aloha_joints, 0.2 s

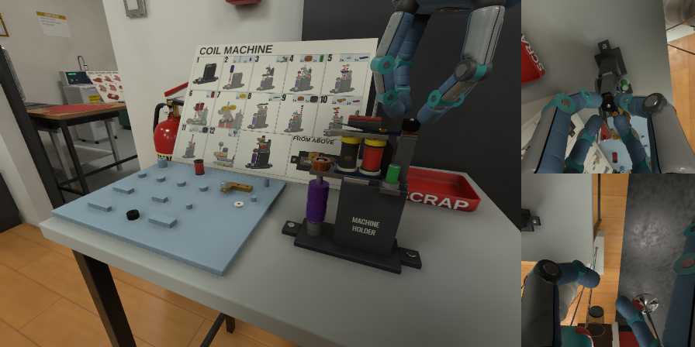R joints 117 73 -96 112 -62 84 11, 403 -251 252, 0 0 -100, -69 -73 0, 27, tips 0 -20 111, 94 0 110, 0 20 111, -94 0 110. L joints 99 21 -71 83 -85 96 -73, 431 -16 180, 5 7 -100, -91 -42 -7, 22, tips 0 18 123, 18 0 123, 0 -18 123, -18 0 123. Torso joints 465. Base. Head 22 24. Camera 162 35 213, 85 34 -41, 37 -93 0
[1.735, 0.365, -1.247, 1.442, -1.475, 1.679, -1.281, 0.18, 0.000, 0.018, 0.123, 0.018, 0.000, 0.123, 0.000, -0.018, 0.123, -0.018, 0.000, 0.123, 2.038, 1.271, -1.682, 1.950, -1.074, 1.470, 0.186, 0.21, 0.000, -0.020, 0.111, 0.094, 0.000, 0.110, 0.000, 0.020, 0.111, -0.094, 0.000, 0.110, 0.465, 0.000, 0.000, 0.000, 0.384, 0.420]

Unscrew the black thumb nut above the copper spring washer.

[1.722, 0.366, -1.232, 1.444, -1.482, 1.686, -1.746, 0.18, 0.000, 0.017, 0.123, 0.018, 0.000, 0.123, 0.000, -0.018, 0.123, -0.018, 0.000, 0.123, 2.038, 1.271, -1.682, 1.950, -1.074, 1.470, 0.186, 0.21, 0.000, -0.020, 0.111, 0.097, 0.000, 0.107, 0.000, 0.019, 0.111, -0.096, 0.000, 0.108, 0.465, 0.000, 0.000, 0.000, 0.384, 0.420]
